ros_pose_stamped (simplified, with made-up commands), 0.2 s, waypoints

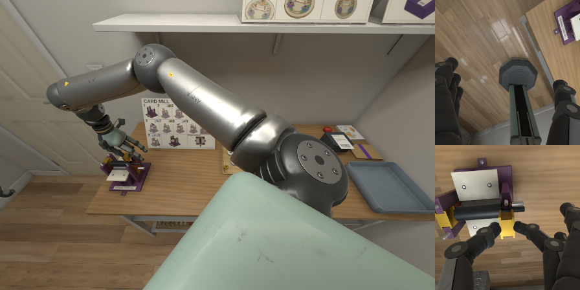R 665 -144 195, -2 -2 -100, -81 -59 3, 15, tips 0 -17 144, 23 77 145, 0 15 146, -23 77 146. L 594 193 372, 0 0 -100, 0 -100 0, 126, tips 0 76 145, 23 -74 147, 0 -74 147, -23 -74 147. Base. Head -54 48. Camera 104 -63 703, 39 -54 -75, -81 -59 0
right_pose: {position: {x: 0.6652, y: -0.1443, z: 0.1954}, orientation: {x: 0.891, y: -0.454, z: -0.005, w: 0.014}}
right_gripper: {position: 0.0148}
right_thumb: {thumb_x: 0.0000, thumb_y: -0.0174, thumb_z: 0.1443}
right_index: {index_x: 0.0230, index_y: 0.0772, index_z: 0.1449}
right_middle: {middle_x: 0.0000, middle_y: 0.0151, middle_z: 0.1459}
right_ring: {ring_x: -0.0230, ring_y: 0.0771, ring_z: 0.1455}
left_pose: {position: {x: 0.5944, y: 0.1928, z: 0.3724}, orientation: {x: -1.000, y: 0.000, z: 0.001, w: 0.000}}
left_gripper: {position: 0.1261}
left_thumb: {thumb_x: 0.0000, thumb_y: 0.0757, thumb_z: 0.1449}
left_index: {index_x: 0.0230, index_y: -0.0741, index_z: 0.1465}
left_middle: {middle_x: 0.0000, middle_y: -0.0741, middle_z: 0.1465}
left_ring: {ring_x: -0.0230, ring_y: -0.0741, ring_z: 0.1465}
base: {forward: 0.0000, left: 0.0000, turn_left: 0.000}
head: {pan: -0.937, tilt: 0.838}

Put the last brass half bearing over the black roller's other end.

right_pose: {position: {x: 0.6638, y: -0.1446, z: 0.1866}, orientation: {x: 0.891, y: -0.454, z: -0.002, w: 0.015}}
right_gripper: {position: 0.0002}
right_thumb: {thumb_x: 0.0000, thumb_y: -0.0010, thumb_z: 0.1377}
right_index: {index_x: 0.0230, index_y: 0.0773, index_z: 0.1449}
right_middle: {middle_x: 0.0000, middle_y: -0.0099, middle_z: 0.1330}
right_ring: {ring_x: -0.0230, ring_y: 0.0771, ring_z: 0.1456}
left_pose: {position: {x: 0.5946, y: 0.1927, z: 0.3724}, orientation: {x: -1.000, y: 0.000, z: 0.001, w: 0.001}}
base: {forward: 0.0000, left: -0.0001, turn_left: 0.000}
